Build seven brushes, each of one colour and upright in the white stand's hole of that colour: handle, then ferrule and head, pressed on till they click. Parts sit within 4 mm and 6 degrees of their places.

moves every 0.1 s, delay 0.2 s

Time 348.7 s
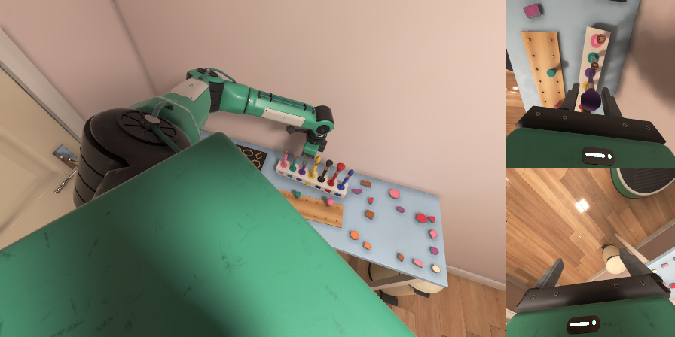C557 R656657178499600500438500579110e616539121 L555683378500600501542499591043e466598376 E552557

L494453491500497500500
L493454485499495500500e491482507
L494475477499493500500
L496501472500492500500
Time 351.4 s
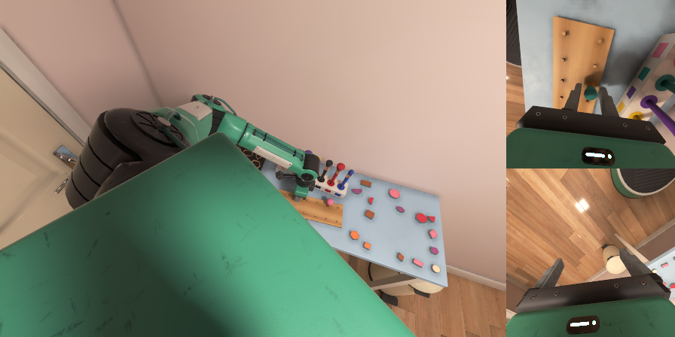C557 R656657178499600500438500579110e616540121 L547711351500600500526500597035e465613368 E552557

L499500500
hold
hold
hold
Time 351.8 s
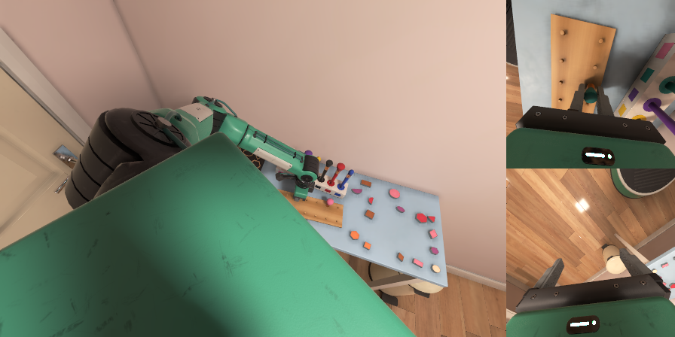C557 R656657178499600500438500579110e616540121 L547712351500600500526500597023e465614367 E552557

L498495500
L497488501500501500500
L495473506500503501500
L493459512500505501500
L491449522500506501500
L489447531500506501500e483466518
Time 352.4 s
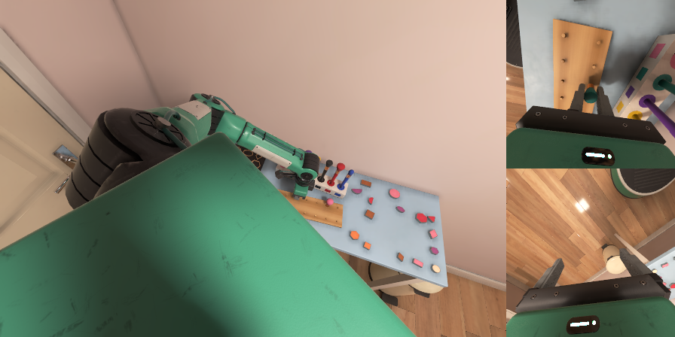C557 R656657178499600500438500579110e616540121 L546709351500600500527500596023e463611369 E552557

L490448540500505501500
L492452544500505500500
L498462545500505500500
L503473543500504501500
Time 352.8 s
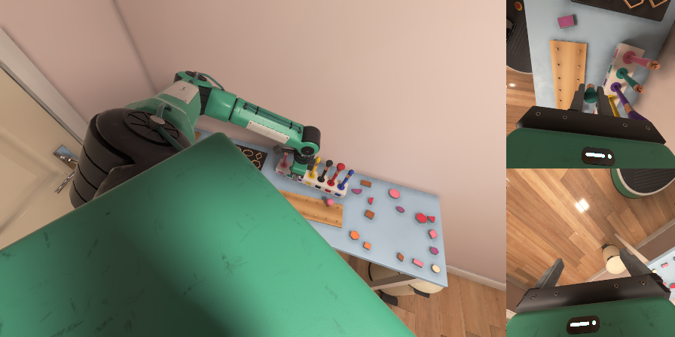C557 R656657178499600500438500579110e616540121 L542686364499600501535500594023e456598376 E552557

L506486532500503501500
L507496518
L504501507
L501500502
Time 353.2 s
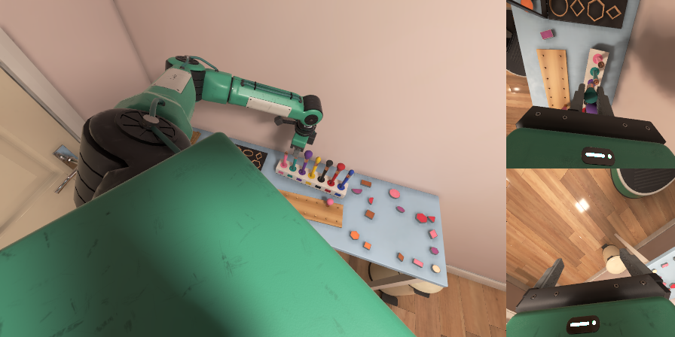C557 R656657178499600500438500579110e616540121 L543674381498600500541501591023e455591378 E552557

R498498499 L499499500
hold
hold
hold
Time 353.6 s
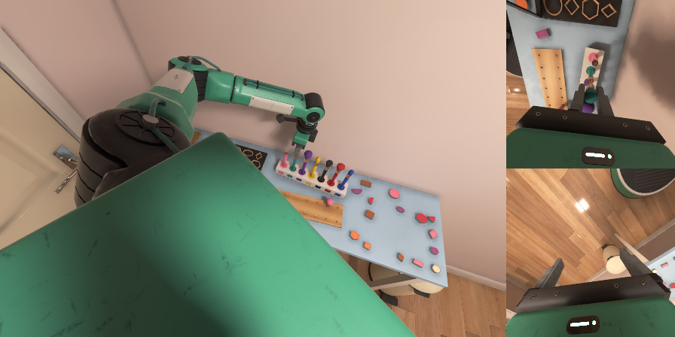C557 R656657178499600500438500579110e616540121 L544674383498600501541500591023e456591378 E552557

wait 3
L499502500
L499506500
L499512500
L498515500
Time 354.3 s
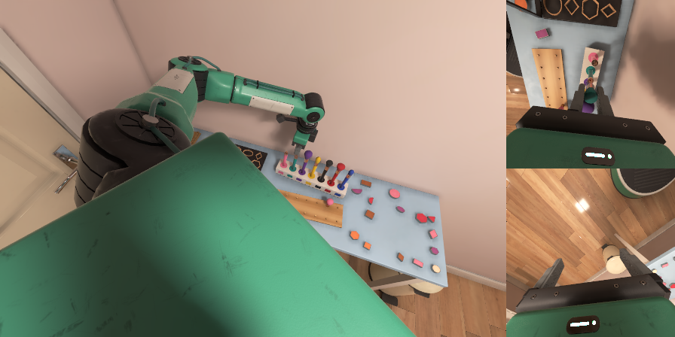C557 R656657178499600500438500579110e616540121 L545675383498600501541500591023e456591378 E552557

L498515500
L499513500
L499509500
L498508500
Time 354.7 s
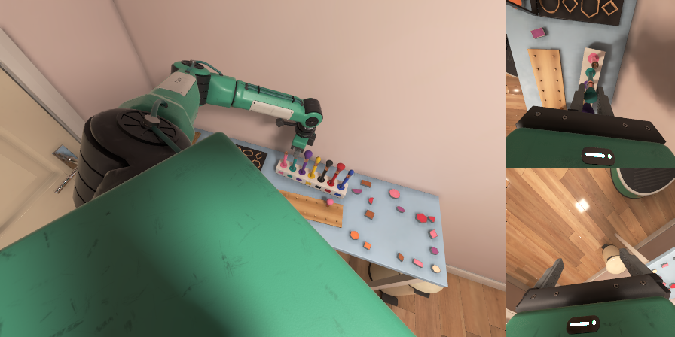C557 R656657178499600500438500579110e616540121 L544680383498600501541500591023e457594377 E552557

hold
L498504500500501500514
L498504499500501500513
L498503499500500500500
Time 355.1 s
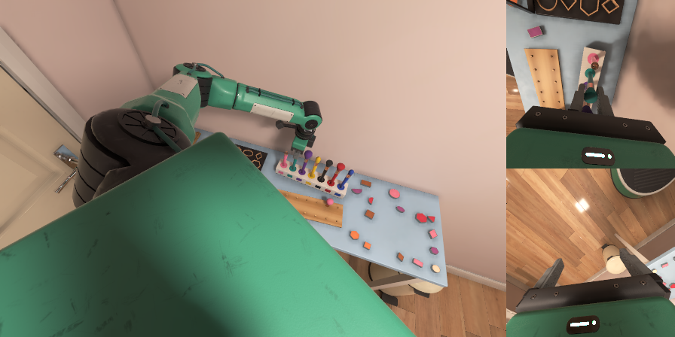C557 R656657178499600500438500579110e616540121 L545682384498600501541500591023e458595377 E552557

hold
hold
L499495500
L499489500
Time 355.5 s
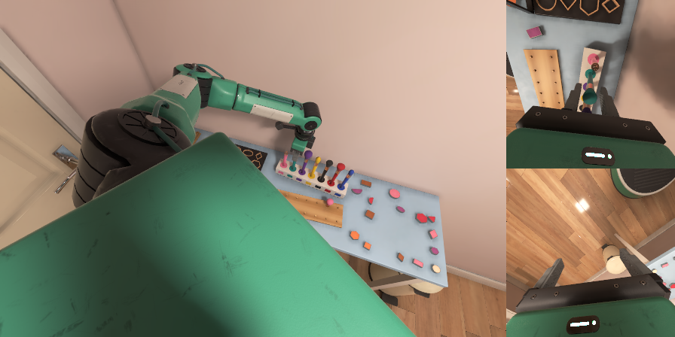C557 R656657178499600500438500579110e616539121 L544684383498600501542500591036e458595377 E552557

L497476499
L496463497500500500504e492483506
L499452492500499500500e493480507
L504451483500497500500e499483506
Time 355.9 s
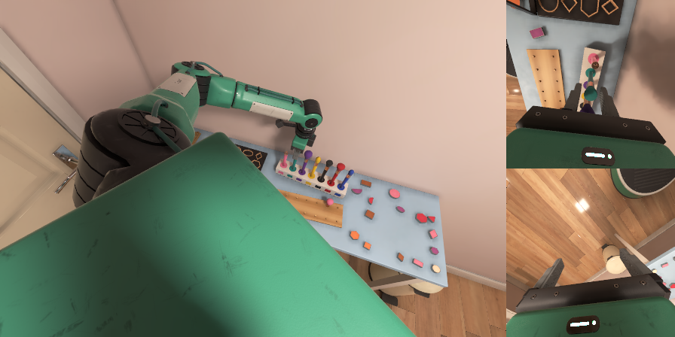C557 R656657178499600500438500579110e616540121 L544679383498600501542500591036e457593377 E552557

L516464472499496500500
L528483464499495500500
L536505460500495500500
L539521461500495499500
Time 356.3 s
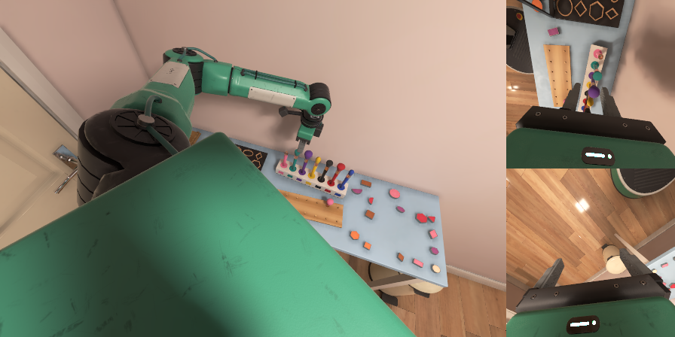C557 R656657178499600500438500579110e616540121 L546662378499600501539499592040e456587380 E552557

L537534462500495499500
L534539464500496499500
L530544467500497499500e539527481
L527547470500497499500e536526479
